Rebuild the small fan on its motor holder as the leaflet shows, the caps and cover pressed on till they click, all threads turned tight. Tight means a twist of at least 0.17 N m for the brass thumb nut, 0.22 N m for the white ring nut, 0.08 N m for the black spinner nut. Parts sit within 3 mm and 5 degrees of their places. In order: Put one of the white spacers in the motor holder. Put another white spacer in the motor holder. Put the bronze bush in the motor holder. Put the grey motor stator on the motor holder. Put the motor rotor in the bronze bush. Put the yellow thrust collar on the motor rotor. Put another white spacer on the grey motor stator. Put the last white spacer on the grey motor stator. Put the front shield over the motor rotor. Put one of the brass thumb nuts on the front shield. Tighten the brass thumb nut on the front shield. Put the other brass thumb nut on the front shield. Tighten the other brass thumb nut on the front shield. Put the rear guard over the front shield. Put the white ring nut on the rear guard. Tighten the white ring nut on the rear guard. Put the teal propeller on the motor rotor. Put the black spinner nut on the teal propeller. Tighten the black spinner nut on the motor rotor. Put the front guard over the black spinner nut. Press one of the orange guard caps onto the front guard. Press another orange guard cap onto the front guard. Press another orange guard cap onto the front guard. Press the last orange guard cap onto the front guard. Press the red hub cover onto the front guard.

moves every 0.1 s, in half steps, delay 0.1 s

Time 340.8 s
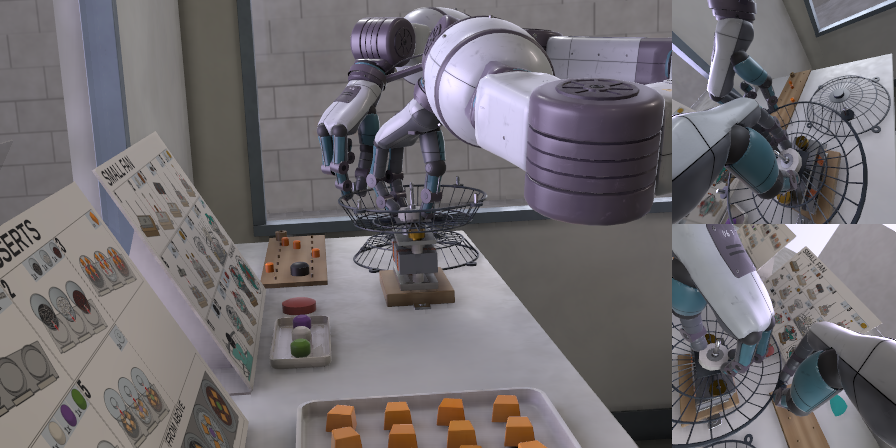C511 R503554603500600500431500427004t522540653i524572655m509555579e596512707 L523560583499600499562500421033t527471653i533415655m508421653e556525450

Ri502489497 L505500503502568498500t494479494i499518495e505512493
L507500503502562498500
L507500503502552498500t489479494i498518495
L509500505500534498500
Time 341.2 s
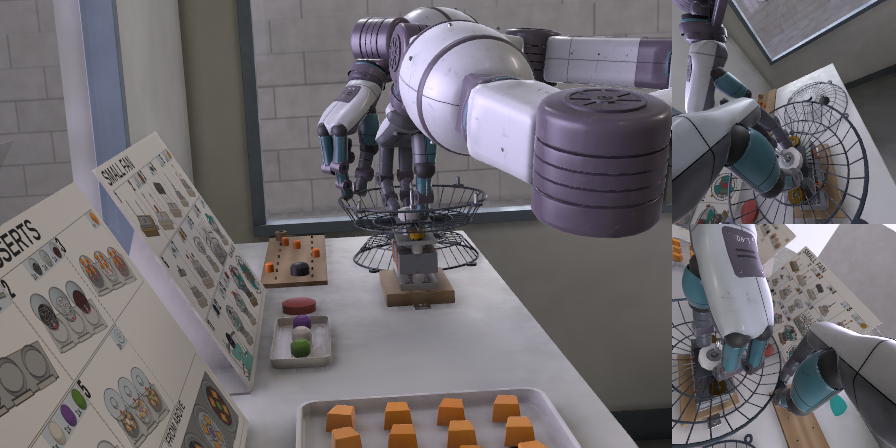C511 R503554603500600500431500427004t522540653i524572655m509555579e596512707 L523560583499600500527500404032t531470653i535415656m507422653e556527450

Lt486479494m502504499
hold
Lt484479494m502503499
L511500502
Lt493490498i499509498m501501499
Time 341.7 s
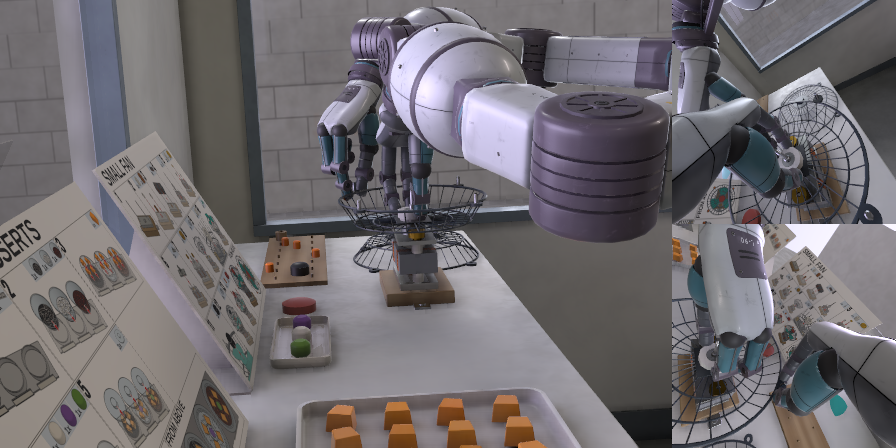C511 R503554603500600500431500427004t522540653i524572655m509555579e596512707 L523560583499600500523500403032t529471653i534415656m507422653e556528450

Lt502499500i500501500m500501500
Lt510502501i500499500m499501500
Lt510501500i500498500m499501500
Lt506500500i500498500m500500499
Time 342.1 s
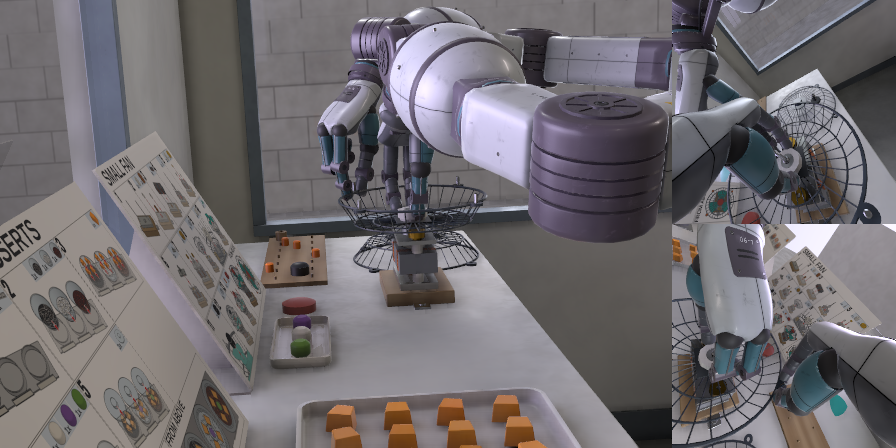C511 R503554603500600500431500427004t522540653i524573655m509555579e596512707 L524560584500600500520500402036t527473654i535414656m507419654e556528451

Li500498500
Lt502504500i500495500m500496500
Lt496507500i499492499m501488500
Lt493507500i499493499m502484500
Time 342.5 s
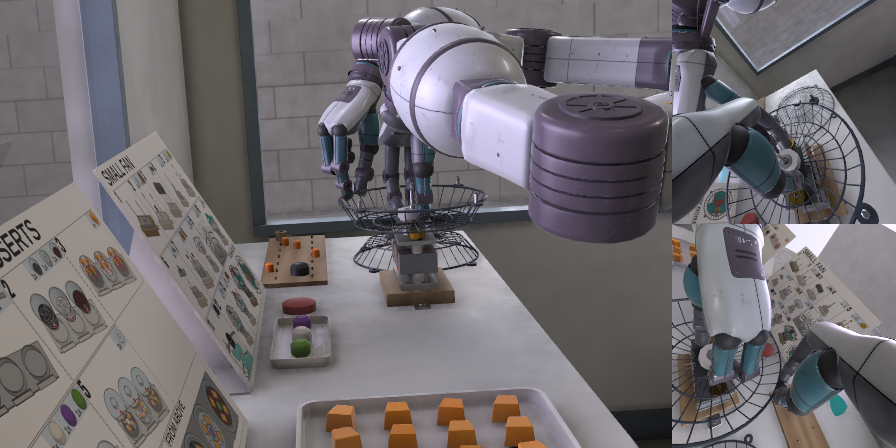C511 R503554603500600500431500427004t522540653i524573655m509555579e596512707 L524560584500600500520500402045t530476653i534409655m507414654e556528451

Lt493504500m502490501
Lt495500500i500499500m501497501
Lm500501501
Lt498499500
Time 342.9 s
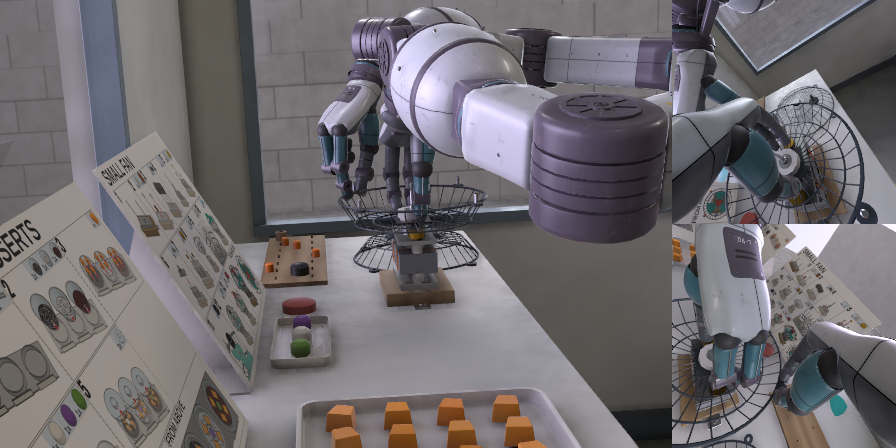C511 R503554603500600500431500427004t522540653i524573655m509555579e596512707 L524560584500600500520500402054t522479653i534405655m509405655e556528451

Lm500501500
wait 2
Rt501506498i500494498
Rt500499500i500499500
Ri500501500
hold
Rt500499500i500501500
Ri500501500
Rt500495500i499505500m500500501
Rt500493500i499510499m500498504
Rt500492500i499510499m500499509
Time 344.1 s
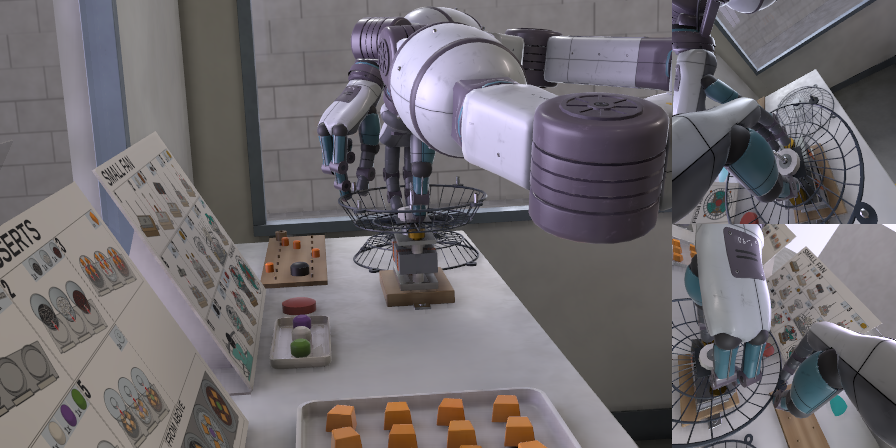C511 R503554603500600500431500427013t521534653i523580655m509555580e596512707 L524560584500600500520500402054t522479653i534405655m509405655e556528451

Rt500496500i499506500m500501506
Rt500499500m499500508
Rm499500506
R500490500m500499504
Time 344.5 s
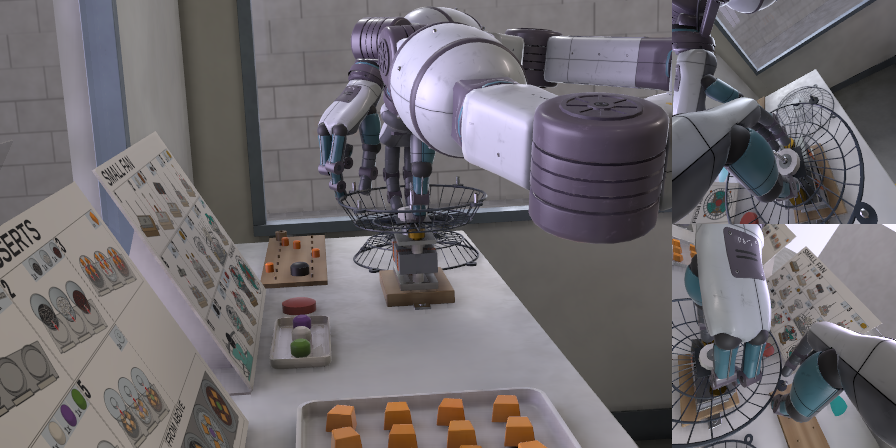C511 R503554603500600500431500427019t521530653i522586655m508554590e596512707 L524560584500600500520500402054t522479653i534405655m509405655e556528451

R500472500m500501502
R500458500e497480496
R500456500e500476498
R500468500m500500501
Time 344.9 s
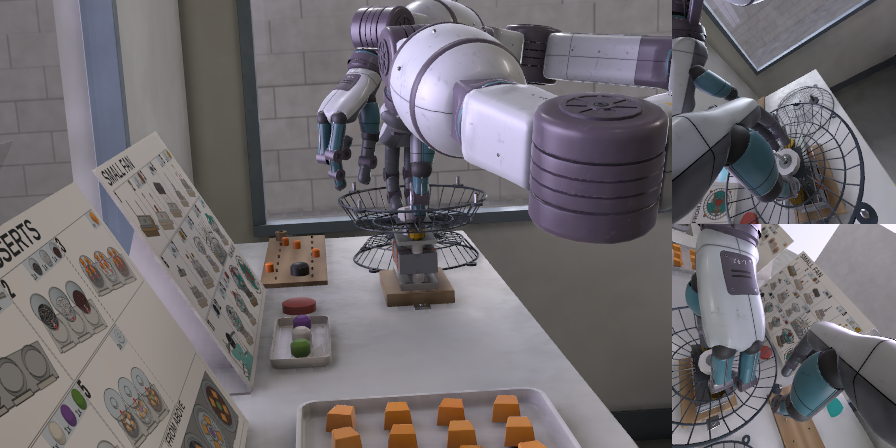C511 R503548603500600500431500427020t521530653i522586655m508555592e595509706 L524560583500600500520500402054t522479653i534405655m509405655e556528451

R500482500
R500496500
hold
hold
R478506502500504500500t500498500i500502500 L500470500
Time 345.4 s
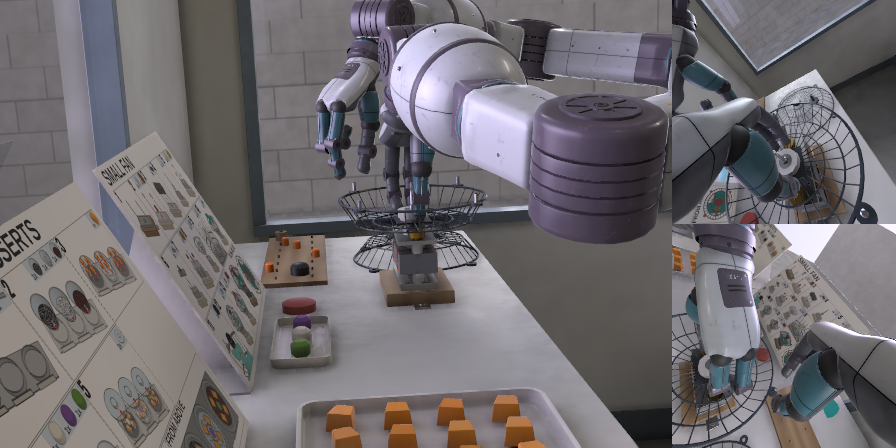C511 R503546603500600500431500427019t521530653i522586655m509554593e595508706 L524560584500600500520500402054t522479653i534405655m509405655e556528451

R454514506500510500500t500495500i499505500 L500438500e495464505
R429530510500516500500t500493500i499507499 L497412496502498502500e498450498
R413542513502518500500 L491414485502494502500
R403550517502520502500 L480436453507484507500
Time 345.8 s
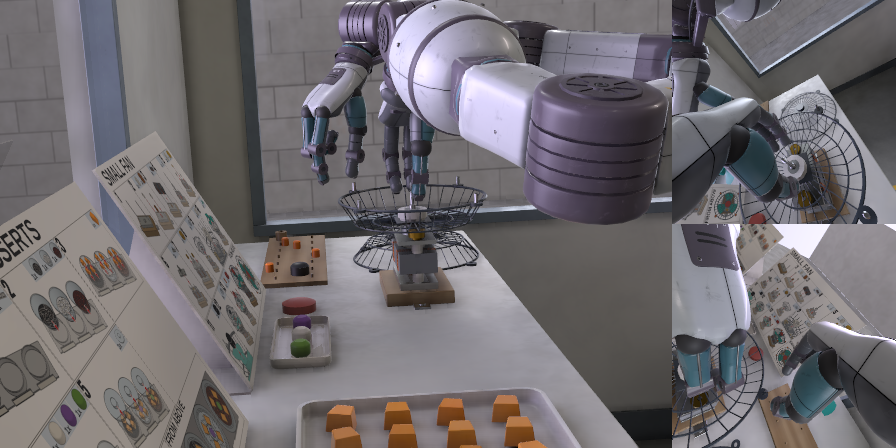C511 R493549604501600500426500433028t521525653i522591655m509554593e590509702 L524548583500600501521501402054t522479653i534405655m509405655e556520450

R401552515500522502500e455514461 L466466421512476510500
R401554513500524502500e457514461 L458498398516468511500
R400550511500522502500e454510455 L457514392520466511500
R401554515502522502500 L459526391520466511500
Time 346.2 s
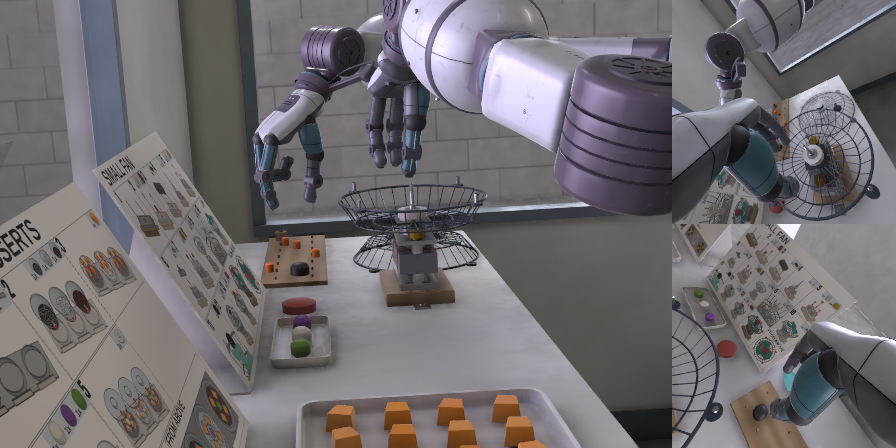C511 R473559607502600500417501445030t521523653i522593654m509554593e580512693 L517542568492599508538510408054t522479653i534405655m509405655e567523433

R399552517501522504500 L457524394520466511500
R401552517501522504500 L458524396522468510500e588528412
R401550517501522504500 L458524400522468508500e587522418
R403550515503522504500 L465518415517474507500
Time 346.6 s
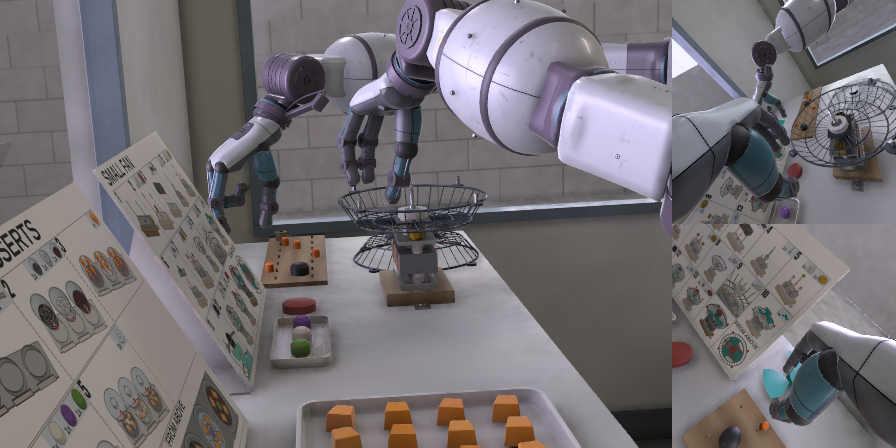C511 R456568610501600499410501456030t521523653i522593654m509554593e573516686 L509546550483597518554524419054t522479653i534405655m509405655e580528419

R407548514503522504500e454518433 L475516437513480506500
R421540512503518504500e461512438 L486508468
R441530510500514502500e473510452 L496504489502496502500
R468518505
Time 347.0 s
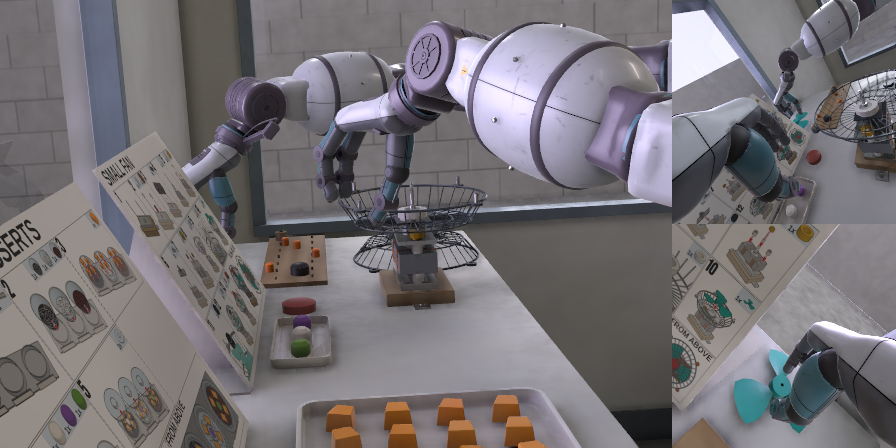C511 R436578612501600500405501470030t521523653i522593654m509554593e563520670 L503549536476594525564534431054t522479653i534405655m509405655e591530409

L500500502500500500500
R498500500503500504500
hold
hold
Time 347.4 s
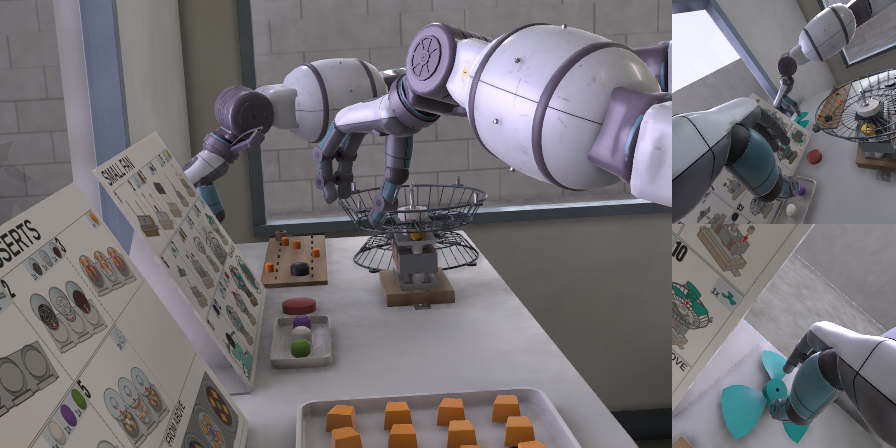C511 R433580613501600500404501472030t521523653i522593654m509554593e562520669 L503549536476594525564534431054t522479653i534405655m509405655e591530409

hold
R500514500 L500500500
R500526500
R500534500
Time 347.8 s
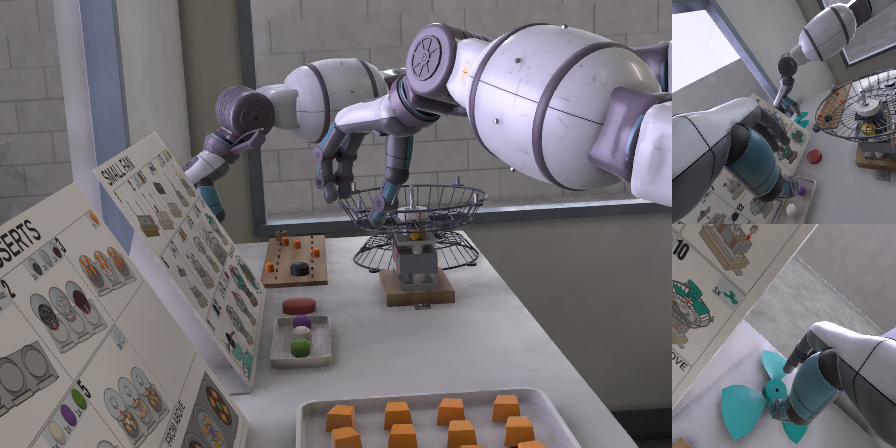C511 R433580613500600501404500472030t521523653i522593654m509554593e562521669 L504549536476594525564534431054t522479653i534405655m509405655e591530409

R498528500
R498516500
hold
hold
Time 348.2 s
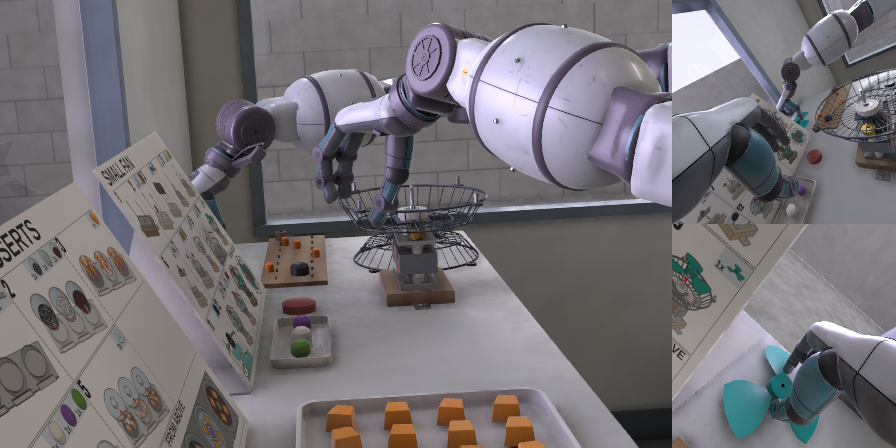C511 R433586613500600500404500472030t521523653i522593654m509554593e562524668 L504549536476594525564534431054t522479653i534405655m509405655e591530409

hold
hold
R500504500i500500501
hold
hold
Ri500501500
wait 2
Rt500504500i500495500
Rt500506500
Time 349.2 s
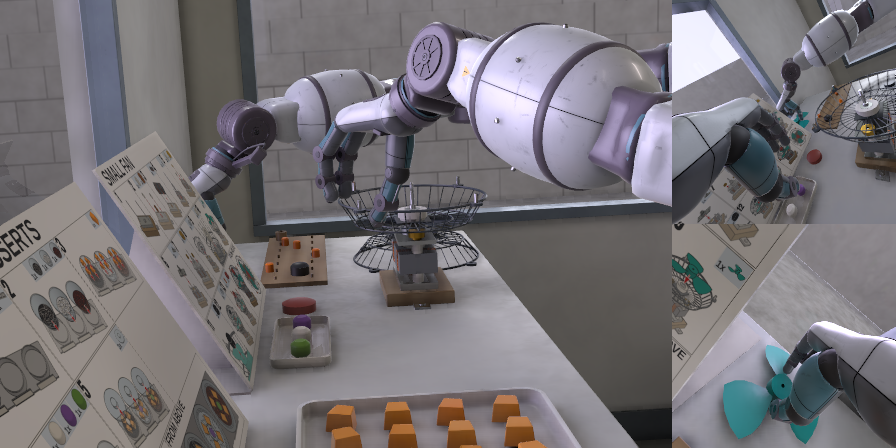C511 R433586613499600500404500472030t521523653i522593655m509554593e562524668 L504549536476594525564534431054t522479653i534405655m509405655e591530409

Ri501494500
Rt500505500i501493500
Rt500499500
R502506500i501492500
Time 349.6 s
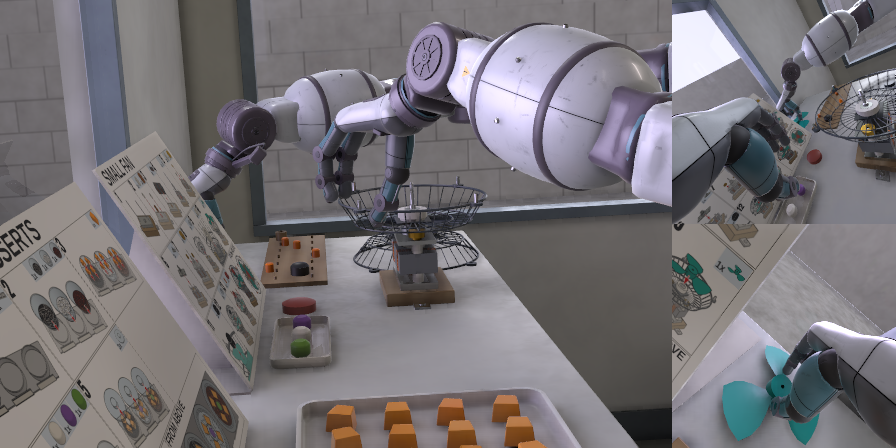C511 R433586613499600500404499472024t521527654i522590655m509554593e562524668 L504549536476594525564534431054t522479653i534405655m509405655e591530409

Ri501492499
Ri501492499
Ri501492500
Ri501494500
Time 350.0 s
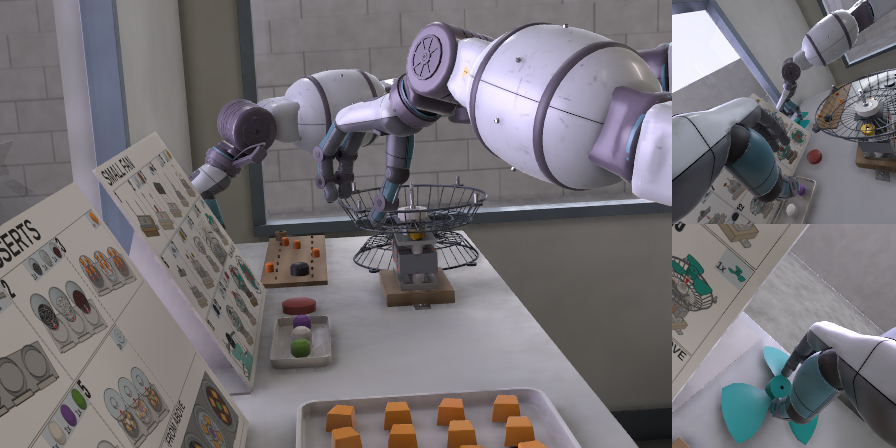C511 R433586613499600500404499472023t521525654i523584655m509554593e562524669 L504549536476594525564534431054t522479653i534405655m509405655e591530409

Rt501508498i501494498m500500499
Rt501516497i502488496m500499496
Rt502521496i503483495
Rm500500496
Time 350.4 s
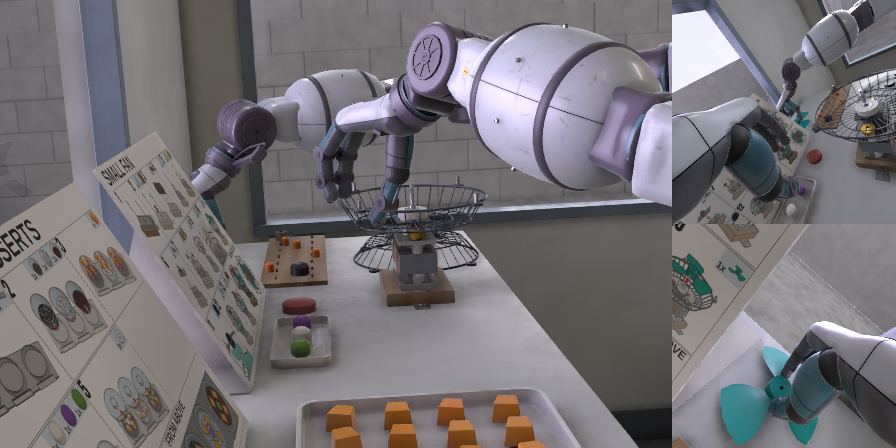C511 R433586613499600500404499472021t521527653i523581655m509554591e562524669 L504549536476594525564534431054t522479653i534405655m509405655e591530409

R500498500m500500496
R500486500m500500496
R500468500t501516497i502485496m500500496
R500452500t501510498i501490497m500500496e498474500
